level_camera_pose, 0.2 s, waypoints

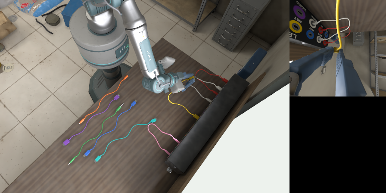R 240 878 473, 77 50 39, -37 -15 92, 13. Base. Camera 1067, 1 92 38, 100 -1 0
R560719368577550539463485592013 B500500500

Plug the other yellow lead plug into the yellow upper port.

R564720362586550510497485599000
